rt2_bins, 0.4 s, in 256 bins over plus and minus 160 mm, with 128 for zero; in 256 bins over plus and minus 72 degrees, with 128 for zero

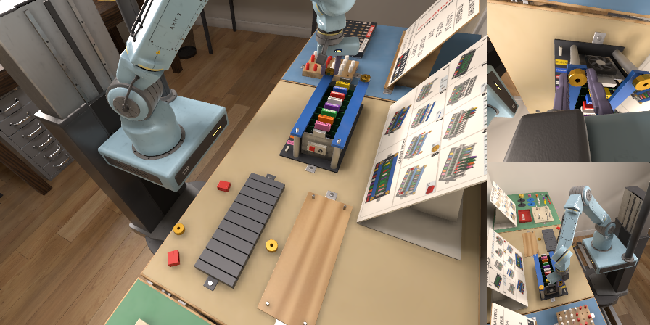R 467 338 111, 0 1 -100, 95 31 0, 24. Base. Camera 632 -383 567, -37 53 -76, 88 46 -11

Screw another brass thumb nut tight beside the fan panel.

0 130 136 128 128 128 41 255 128 128 128
